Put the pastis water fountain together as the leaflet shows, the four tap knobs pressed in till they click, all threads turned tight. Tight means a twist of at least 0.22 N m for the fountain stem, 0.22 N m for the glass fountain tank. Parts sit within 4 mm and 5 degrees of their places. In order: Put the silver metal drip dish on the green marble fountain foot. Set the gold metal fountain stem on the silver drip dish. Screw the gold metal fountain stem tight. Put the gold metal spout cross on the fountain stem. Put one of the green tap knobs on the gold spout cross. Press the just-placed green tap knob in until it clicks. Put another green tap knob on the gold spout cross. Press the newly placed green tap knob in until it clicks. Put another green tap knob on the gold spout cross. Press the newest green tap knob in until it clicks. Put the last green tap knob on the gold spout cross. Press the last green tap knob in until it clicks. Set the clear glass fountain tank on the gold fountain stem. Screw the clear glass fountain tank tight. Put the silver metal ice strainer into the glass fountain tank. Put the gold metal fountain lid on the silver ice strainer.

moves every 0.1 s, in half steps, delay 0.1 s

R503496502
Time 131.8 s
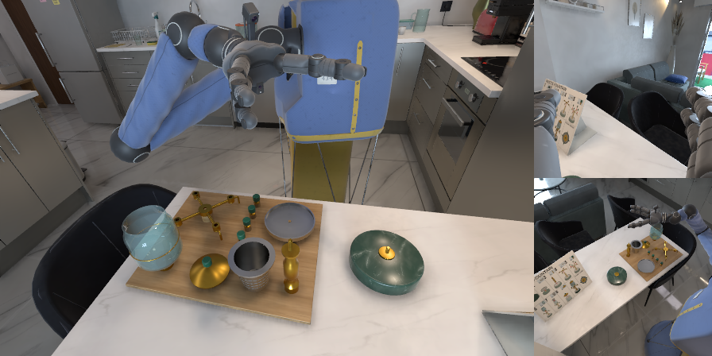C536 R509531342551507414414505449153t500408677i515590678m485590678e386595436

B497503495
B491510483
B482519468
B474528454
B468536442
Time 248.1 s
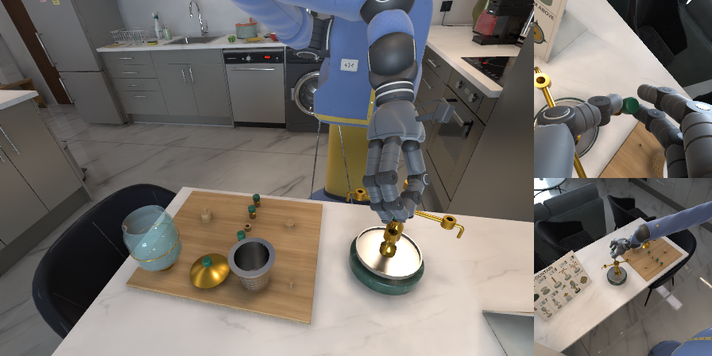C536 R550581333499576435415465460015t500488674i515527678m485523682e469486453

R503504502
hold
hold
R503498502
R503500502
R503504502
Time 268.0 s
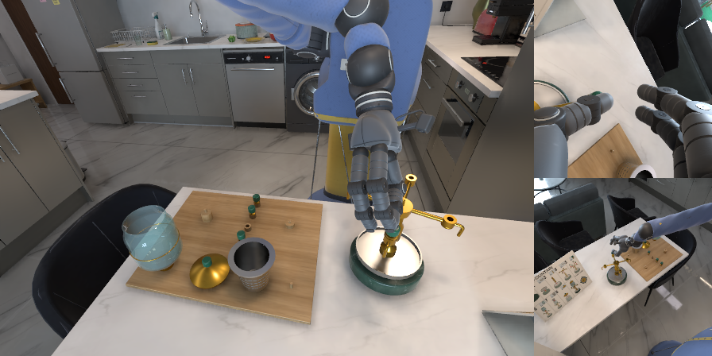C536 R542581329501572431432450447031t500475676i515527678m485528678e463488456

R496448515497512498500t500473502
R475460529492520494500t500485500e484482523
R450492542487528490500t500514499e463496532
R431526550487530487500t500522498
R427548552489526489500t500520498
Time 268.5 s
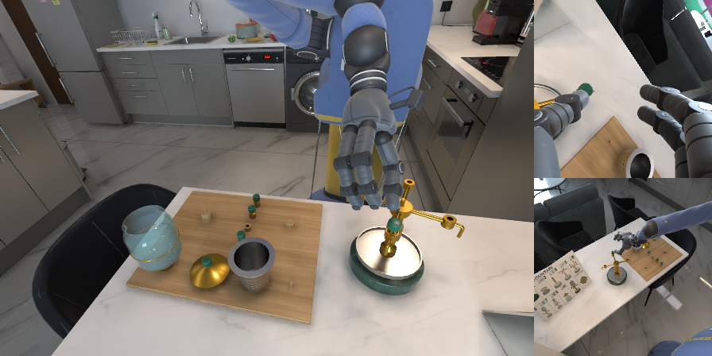C536 R535574334494569428423451460061t500447679i515530678m485530678e460484462

R428560553492522491500
R431564553493520492500t500504499
R431564553496520492500
R431564553499520492500t500501500e452536529
R432564551501518493500
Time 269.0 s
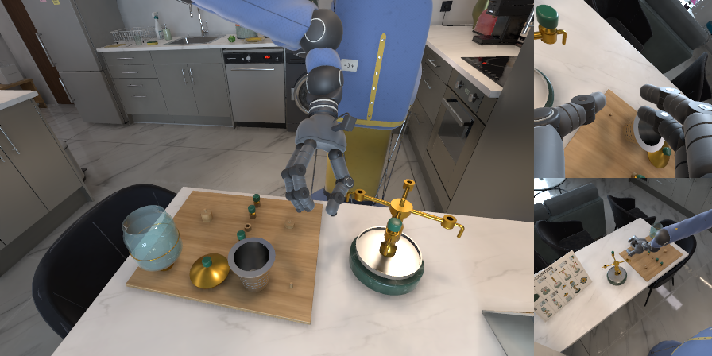C536 R515590348485564425412457481041t500467676i515530678m485530678e444494470

R431564550501518493500
R428562550501518493500
R427562555499518492500
R424554555497520490500e449544546
R423550557497522490500e452538549
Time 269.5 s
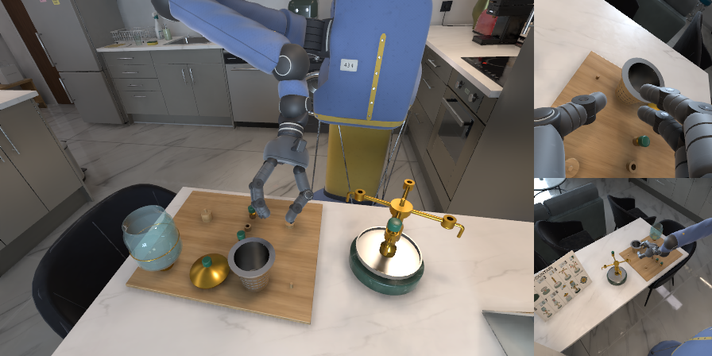C536 R495608362478565427407464496040t500468677i515530678m485530678e431504479

R429536552496520492500e458534548
R439522546495518494500e464526546
R458510531495514496500e475520532
R485502513e490510513
Re499502502
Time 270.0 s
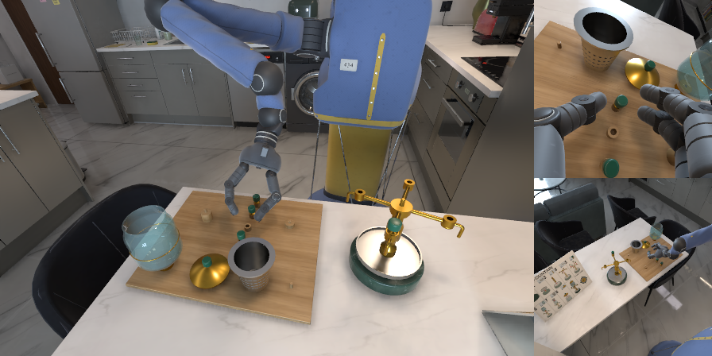C536 R477617375470564429405471514040t500468677i515530678m485530678e421511491

hold
hold
R500500500t500501500i500499500m500499500
R495516486t500502500i500498500m500498500
R489532471t500507498i500494498m500494498
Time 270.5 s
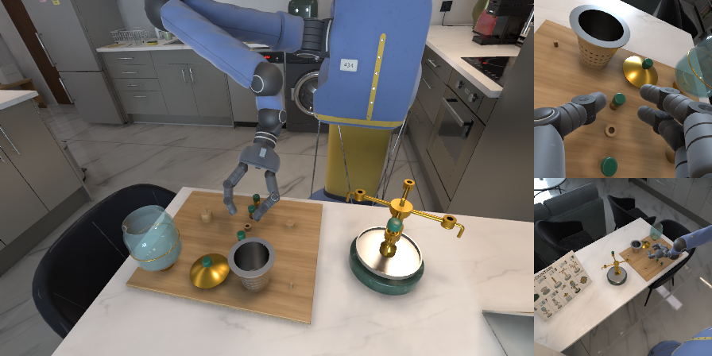C536 R476617375470564429405471515040t500468677i515530678m485530678e421511491

R491540470t500502500i500498500m500498500
R493538477500500500500t500507498i500495499m500494499
R495532486t500501500i500500501m500500501
R498520493t500498501i500501501m500501501
R500510497
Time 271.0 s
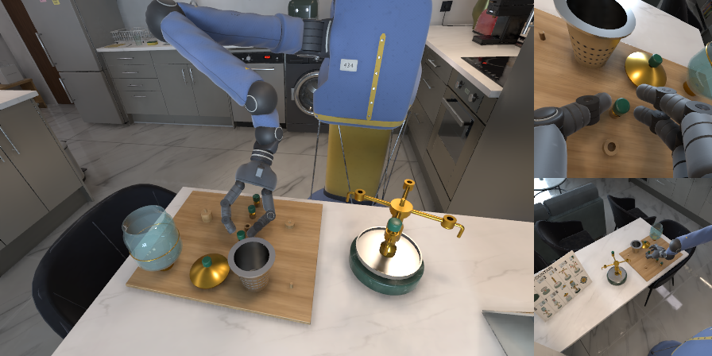C536 R474627368469564430405471515028t500475675i515525677m485525677e421518488

hold
Rt500499500m500501500
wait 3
Rt500510500m500490500
Rt500511500m500491501
Rm500491500
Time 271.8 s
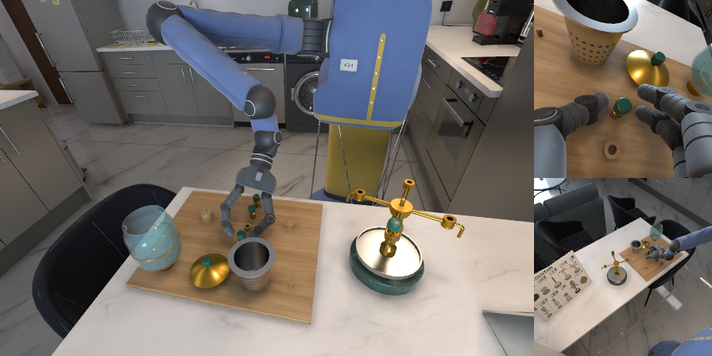C536 R473629368470564430405471515032t500473676i515527678m485526678e421520487

Rm500491499
Rt500502500m500490499
Rt500504500m500489498
Rt500506499m500488497
Rt500508498m500485495
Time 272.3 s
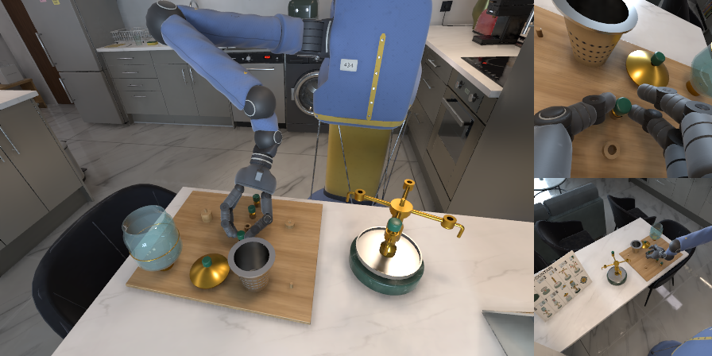C536 R473629368470564430405471515020t500480677i515527678m485517680e421520488

Rt500509497m500484494
Rt500511496
hold
hold
R506472499
R511446499500496500500
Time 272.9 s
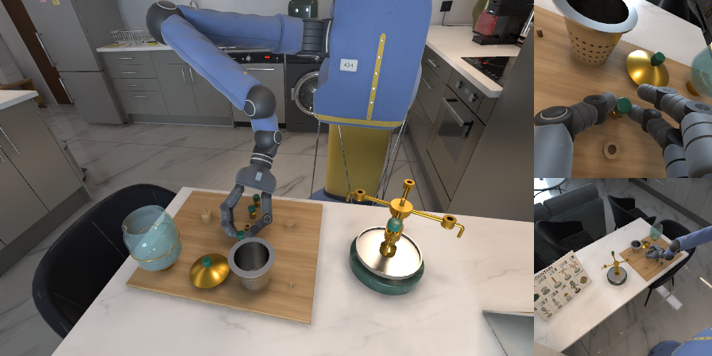C536 R473629368470564430405471515019t500481677i515527678m485516680e421520487

R535426491500490500500
R557422486500486500500e513458500
R573422478500486500500e522456484
R580430476500486500500e530460475
R584436474500488500500e536462467
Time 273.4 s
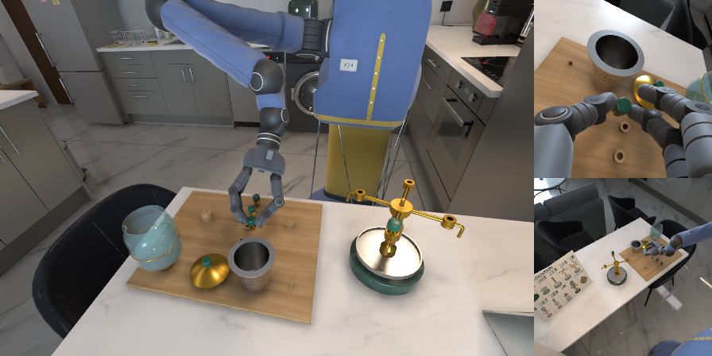C536 R484611365476564427404471506019t500481677i515527678m485516680e424509487

R585438472500490500500e538466464
R588442472501490498500e541468461
R589444473500490500500e544468460
R592448473500490500500e546470460
R593452471500490500500e548474458
